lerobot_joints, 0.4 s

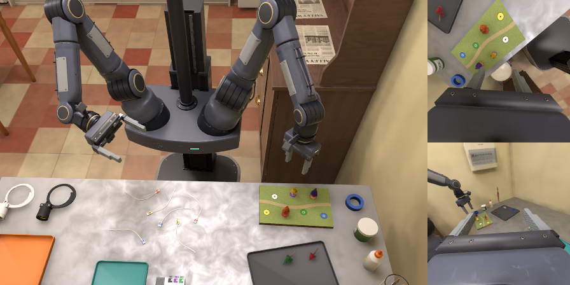R joints 3 3 -6 128 83 64 50, 398 -78 1132, 39 92 -7, 92 -39 -7, 110. L joints -16 -3 -53 116 -17 50 107, 301 433 955, 12 -1 -99, -68 -73 -7, 61. Torso joints 487. Camera 1019 265 1962, -61 -9 -79, -12 99 -3
{"right_j1.pos": 2.8, "right_j2.pos": 3.3, "right_j3.pos": -6.3, "right_j4.pos": 128.0, "right_j5.pos": 82.5, "right_j6.pos": 64.1, "right_j7.pos": 49.6, "right_grip.pos": 100, "left_j1.pos": -15.5, "left_j2.pos": -3.2, "left_j3.pos": -52.8, "left_j4.pos": 115.9, "left_j5.pos": -17.2, "left_j6.pos": 49.5, "left_j7.pos": 107.3, "left_grip.pos": 56, "t1.pos": 487.2}

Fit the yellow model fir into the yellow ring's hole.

{"right_j1.pos": 2.8, "right_j2.pos": 3.3, "right_j3.pos": -6.3, "right_j4.pos": 127.9, "right_j5.pos": 82.5, "right_j6.pos": 64.2, "right_j7.pos": 49.6, "right_grip.pos": 100, "left_j1.pos": -18.3, "left_j2.pos": 13.2, "left_j3.pos": -50.5, "left_j4.pos": 113.3, "left_j5.pos": -25.4, "left_j6.pos": 50.3, "left_j7.pos": 119.7, "left_grip.pos": 47, "t1.pos": 487.2}
